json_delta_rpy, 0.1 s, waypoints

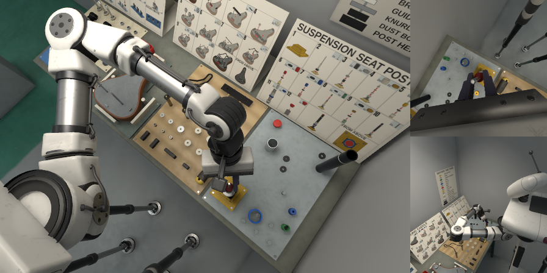R 470 -205 207, -36 -30 -88, -64 77 -1, 20. Base. Camera 423 -233 790, 19 26 -95, 60 -80 -9

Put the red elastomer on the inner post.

{"arm": {"position": {"x": -0.2, "y": 0.0, "z": -14.4}, "rotation": {"roll": 0.0, "pitch": -0.3, "yaw": -0.2}, "grip": 0.00}, "base": {"forward": 0.3, "left": -0.1, "turn_left": 0.0}}
